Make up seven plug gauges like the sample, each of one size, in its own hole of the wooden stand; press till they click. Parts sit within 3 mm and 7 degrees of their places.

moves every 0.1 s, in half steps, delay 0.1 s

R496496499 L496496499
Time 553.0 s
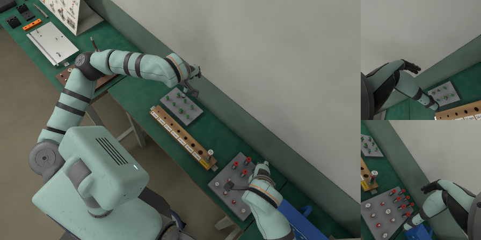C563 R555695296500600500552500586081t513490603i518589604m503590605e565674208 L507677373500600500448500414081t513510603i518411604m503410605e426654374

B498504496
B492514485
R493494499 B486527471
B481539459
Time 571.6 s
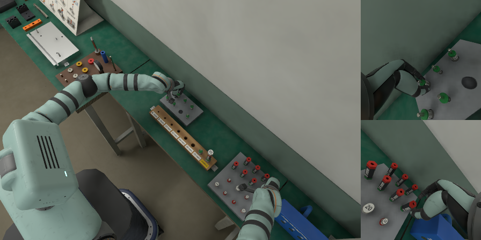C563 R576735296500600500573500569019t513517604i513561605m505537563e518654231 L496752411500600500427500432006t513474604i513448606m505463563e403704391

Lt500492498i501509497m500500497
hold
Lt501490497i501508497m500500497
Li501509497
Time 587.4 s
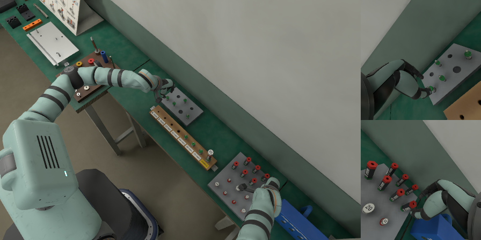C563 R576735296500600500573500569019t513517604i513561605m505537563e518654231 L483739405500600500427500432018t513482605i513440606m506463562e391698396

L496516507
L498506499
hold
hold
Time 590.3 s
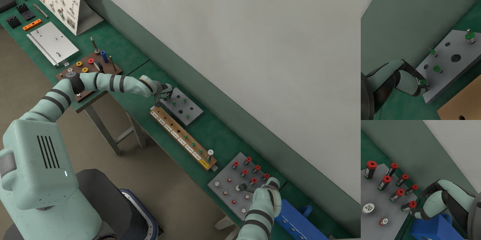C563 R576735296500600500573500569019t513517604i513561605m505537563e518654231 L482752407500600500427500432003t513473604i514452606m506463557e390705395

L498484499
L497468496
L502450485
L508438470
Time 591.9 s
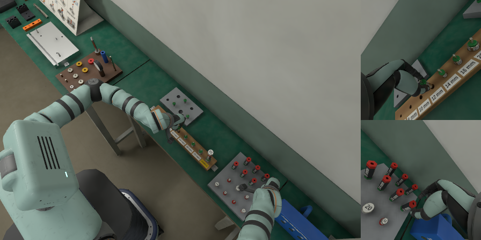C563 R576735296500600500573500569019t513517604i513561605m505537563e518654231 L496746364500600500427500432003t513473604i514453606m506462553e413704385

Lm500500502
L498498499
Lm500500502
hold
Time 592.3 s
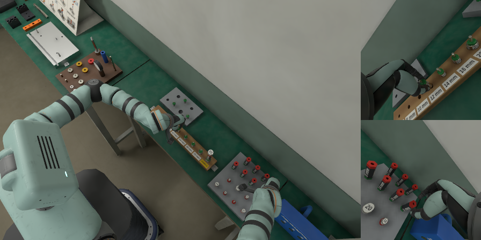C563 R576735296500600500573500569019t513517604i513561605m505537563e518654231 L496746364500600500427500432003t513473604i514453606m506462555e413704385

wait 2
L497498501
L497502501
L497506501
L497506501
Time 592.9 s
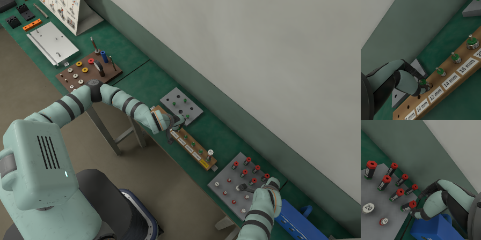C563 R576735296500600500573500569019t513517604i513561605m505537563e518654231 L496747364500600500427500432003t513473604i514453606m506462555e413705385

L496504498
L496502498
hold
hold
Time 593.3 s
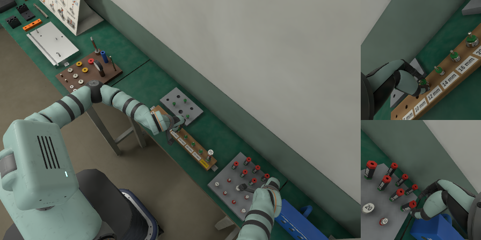C563 R576735296500600500573500569019t513517604i513561605m505537563e518654231 L496749364500600500427500432003t513473604i514453606m506462555e412706385

hold
L497502501
L497506501
L497506501
Lt500496499i500504499m500500501
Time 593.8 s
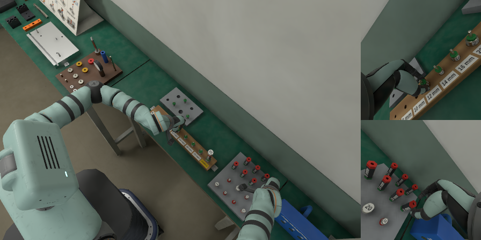C563 R576735296500600500573500569019t513517604i513561605m505537563e518654231 L496750364500600500427500432003t513473604i514453606m506462555e412706385

L496500498t500499500i500501500
L496498498t500501500i500499500m500500499
Lt500501500m500500499
Lt500502500i500499500
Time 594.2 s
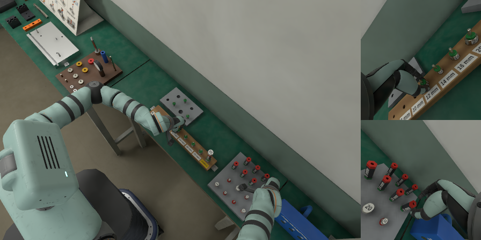C563 R576735296500600500573500569019t513517604i513561605m505537563e518654231 L496751364500600500427500432005t513474605i513451606m506462555e412707385

Lt500503500i500498500
Lt500506500i499493500m500500501
Lt500508500i499489500m500499503
Lt500505500m500501505
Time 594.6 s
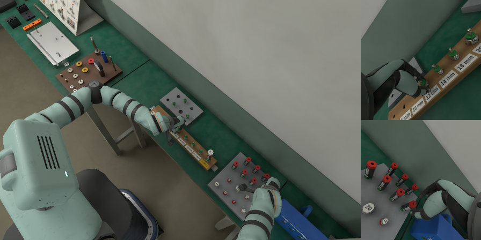C563 R576735296500600500573500569019t513517604i513561605m505537563e518654231 L496751364500600500427500432012t513478605i513447606m506462556e412707385

Lt500502500
Li500499499m500501503
hold
Lm500500502
hold
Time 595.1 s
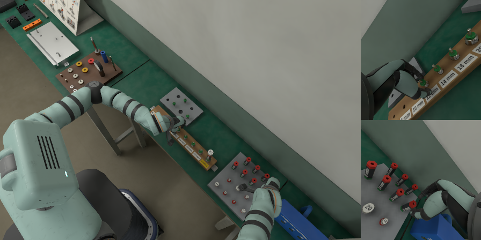C563 R576735296500600500573500569019t513517604i513561605m505537563e518654231 L496751364500600500427500432018t513482605i513440605m506463562e412707385

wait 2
L497472501
L499448502
L502430508
L509426521
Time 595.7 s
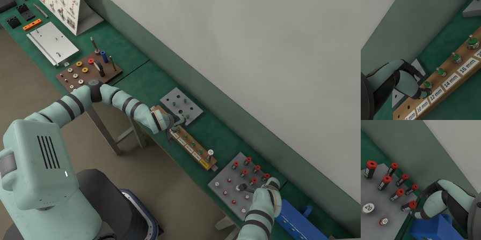C563 R576735296500600500573500569019t513517604i513561605m505537563e518654231 L496745365500600500427500432018t513482605i513440605m506463562e413704385

L524442548
L537468569
L537500569
L529526555
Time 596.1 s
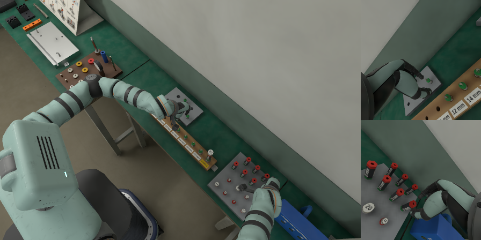C563 R576735296500600500573500569019t513517604i513561605m505537563e518654231 L501734374500600500427500432018t513482605i513440605m506463562e415697386

L513538530
L502536508
L497522501
L496508500
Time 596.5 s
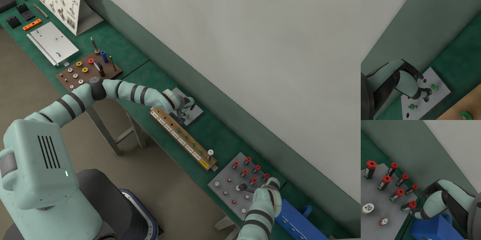C563 R576735296500600500573500569019t513517604i513561605m505537563e518654231 L506741382500600500427500432018t513482605i513440605m506463562e416701384

hold
hold
hold
L497510501
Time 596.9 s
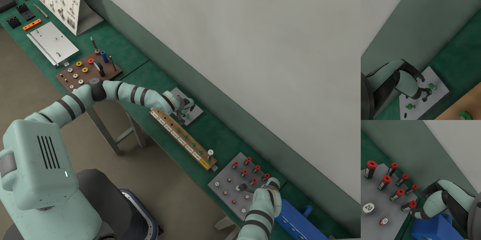C563 R576735296500600500573500569019t513517604i513561605m505537563e518654231 L506742382500600500427500432018t513482605i513440605m506463562e415702384

L497524501
L496528498
L496526498t500498500i500501500
L497516501t500495499i500503500
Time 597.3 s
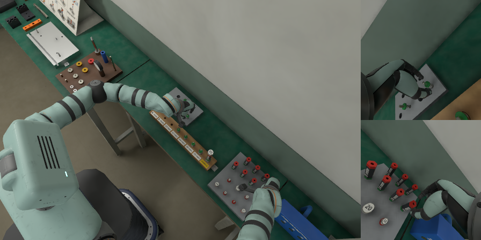C563 R576735296500600500573500569019t513517604i513561605m505537563e518654231 L506748382500600500427500432018t513482605i513440605m506463562e415704384

Lt500498500i500501500
L496498498t500496499i500503499
Lt500499500i500502500
Lt500496500i500503500
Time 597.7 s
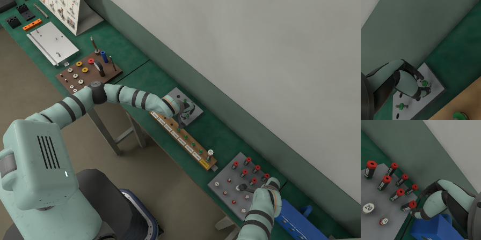C563 R576735296500600500573500569019t513517604i513561605m505537563e518654231 L506750382500600500427500432012t513478604i513443605m506463562e415705383

hold
Lt500497500i500504500
Lt500497500
Lt500496500i500504500
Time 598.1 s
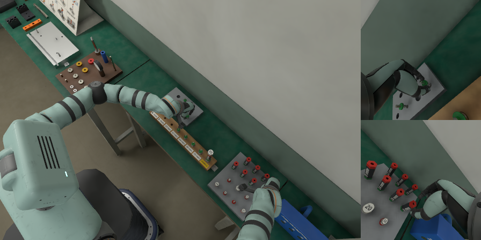C563 R576735296500600500573500569019t513517604i513561605m505537563e518654231 L506750382500600500427500432007t513475604i513446605m506463562e415705383

Li500504500
Lt499500500i500499500
L497498501t500496499i501504499
Lt500492497i501508497m500500497
Lt501490497i501510497
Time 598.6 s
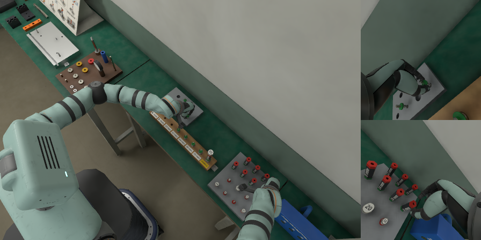C563 R576735296500600500573500569019t513517604i513561605m505537563e518654231 L506750382500600500427500432005t513473604i513448605m506463562e415705383

hold
Lt501490497m500500497
hold
Lm500500497
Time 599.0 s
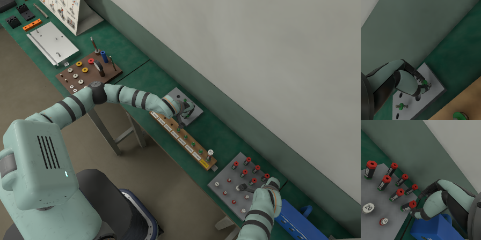C563 R576735296500600500573500569019t513517604i513561605m505537563e518654231 L506750382500600500427500432003t513472604i513449605m506463559e415705383

L496494500m500500497
L496480500
L493464496
L468456483m500500498e484478516
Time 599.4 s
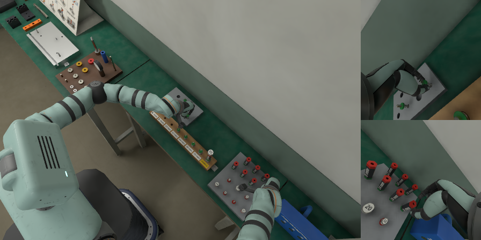C563 R576735296500600500573500569019t513517604i513561605m505537563e518654231 L506748382500600500427500432003t513472604i513449605m506463555e415705384

L439454471
L423464462
L421482461
L446508474
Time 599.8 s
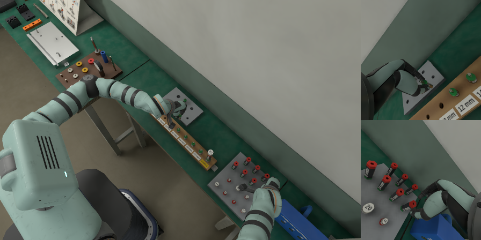C563 R576735296500600500573500569019t513517604i513561605m505537563e518653231 L493739375501600501427501432003t513472604i513449605m506463553e405701390

L476530489
L493524496
L496508498499500502500
L496500500
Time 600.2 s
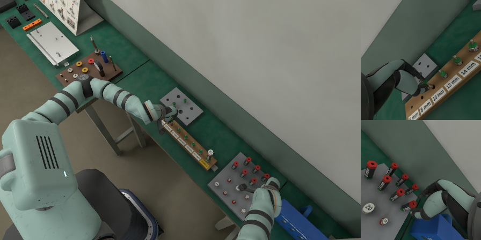C563 R576735296500600500573500569019t513517604i513561605m505537563e518654231 L488744373500600500427500432003t513472604i513449605m506463553e403704390

hold
hold
L498496499
hold
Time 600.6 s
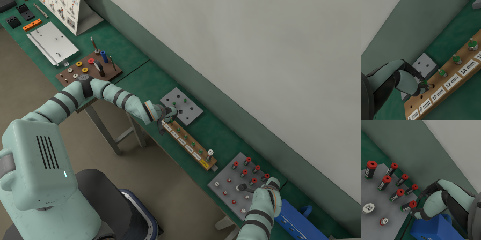C563 R576735296500600500573500569019t513517604i513561605m505537563e518653231 L488744373500600500427500432003t513472604i513449605m506463553e403704390

Lt502491497m500499499
hold
L496500498
L496502498
L498504499
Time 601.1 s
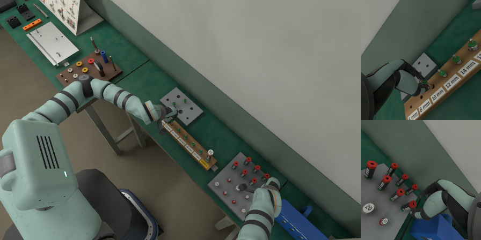C563 R576735296500600500573500569019t513517604i513561605m505537563e518654231 L488745372500600500427500432004t513471604i513449605m506462552e403704390

L498506499
L497508501
L497504501
hold
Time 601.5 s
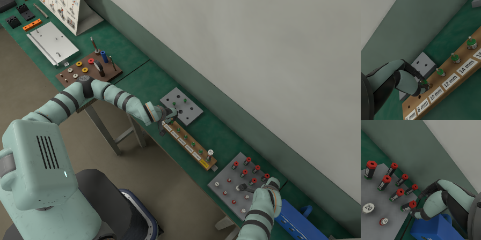C563 R576735296500600500573500569019t513517604i513561605m505537563e518654231 L488747372500600500427500432004t513471604i513449605m506462552e403705390

hold
L496504498
L496508498
L496506500
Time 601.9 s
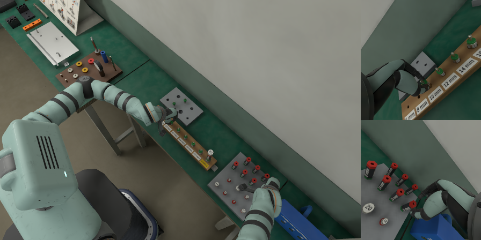C563 R576735296500600500573500569019t513517604i513561605m505537563e518653231 L488747372500600500427500432004t513471604i513449605m506462552e403706390

L497502501t501493498i501507498
L498500499t500498499i500502499
Lt500501500i500499500
Lt500501500i500499500
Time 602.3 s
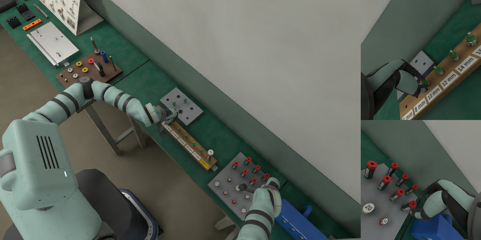C563 R576735296500600500573500569019t513517604i513561605m505537563e518654231 L488749372500600500427500432004t513472604i513448605m506462552e403706390

Lt500502500i500498500
Lt500502500i500498500
Lt500506500i500494500m500500502
Lt500507500m500501505
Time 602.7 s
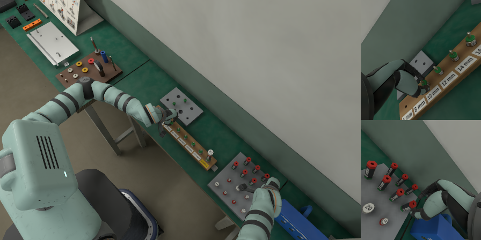C563 R576735296500600500573500569019t513517604i513561605m505537563e518654231 L488749372500600500427500432008t513474604i513446605m506462552e403707390

Li500496500
Li500498500m499500505
Lm499500505
Lm500500505
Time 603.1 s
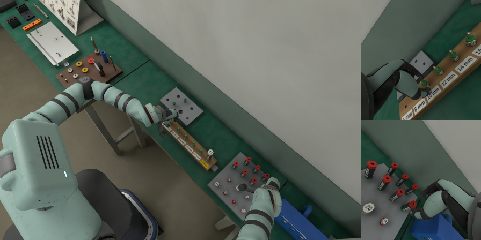C563 R576735296500600500573500569019t513517604i513561605m505537563e518654231 L488749372500600500427500432017t513481604i513440605m505463558e403707390

hold
hold
L497472501
L498446504
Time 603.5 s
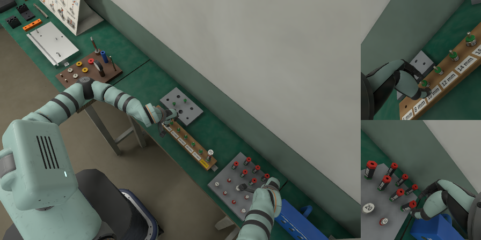C563 R576735296500600500573500569019t513517604i513561605m505537563e518654231 L488749372500600500427500432017t513481604i513440605m506463562e403707390

L506434515
L516434534
L528454561
L538476580
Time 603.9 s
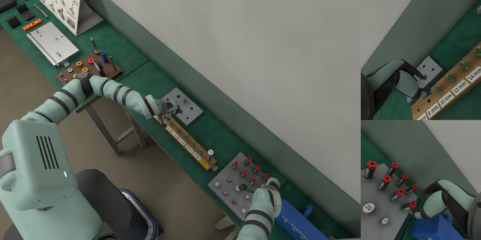C563 R576735296500600500573500569019t513517604i513561605m505537563e518653231 L490736376500600500427500432017t513481604i513440605m506463562e404699391

L542486589
L542494589
L535512574
L523530554
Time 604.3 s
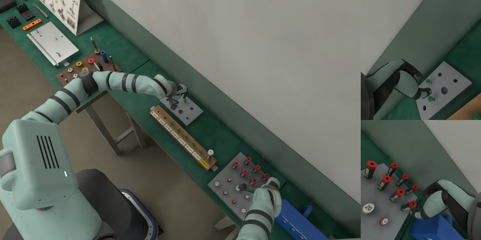C563 R576735296500600500573500569019t513517604i513561605m505537563e518653231 L500733395499600499427499432017t513481604i513440605m506463562e408697390

L511538529
L501536510
L497524501
hold
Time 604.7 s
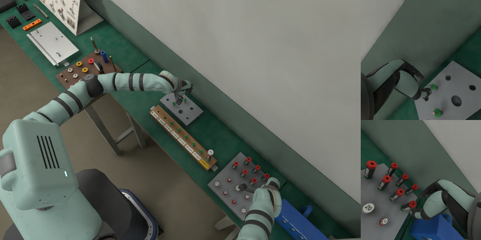C563 R576735296500600500573500569019t513517604i513561605m505537563e518653231 L503741403499600499427499432017t513481604i513440605m506463562e411700387

L496500498
hold
L497498501
hold
